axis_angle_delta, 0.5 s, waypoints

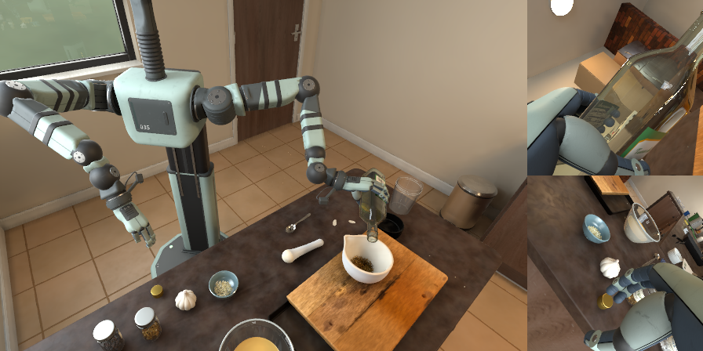R 456 77 125, 0 1 -100, 57 82 1, 45, tips 13 10 104, 20 67 105, 6 68 105, -8 34 55. L 255 742 167, 15 69 -71, -14 -69 -71, 56, tips 12 -4 105, 18 -73 106, 3 -71 106, -11 -73 103. Camera 953 463 794, -78 -8 -62, -13 99 3

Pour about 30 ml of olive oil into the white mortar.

right position: 0.0 0.0 0.0; rotation: -0.52 -0.84 0.15 0.4; gripper: 4.5; thumb: 0.0 0.0 0.0; index: 0.0 0.0 0.0; middle: 0.0 0.0 0.0; ring: 0.0 0.0 -0.1
left position: -0.1 -0.1 0.3; rotation: 0.14 0.98 0.15 0.3; gripper: 4.0; thumb: 0.0 -2.9 -0.2; index: -0.1 2.4 -0.2; middle: 0.1 1.2 -0.2; ring: 0.1 0.7 -0.1
